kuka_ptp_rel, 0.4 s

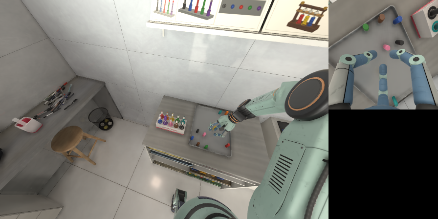R joints 7 38 103 27 45 -57, 455 20 125, -12 33 -94, 89 46 5, 30, tips 0 -23 146, 20 12 147, -20 11 147. Torso joints 302. Base. Camera 41 233 787, 58 19 -79, 31 -95 0

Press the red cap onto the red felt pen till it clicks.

PTP_REL {A1 4.80, A2 -0.45, A3 7.11, A4 -17.73, A5 -16.52, A6 -1.23}
GRIP(30.5)
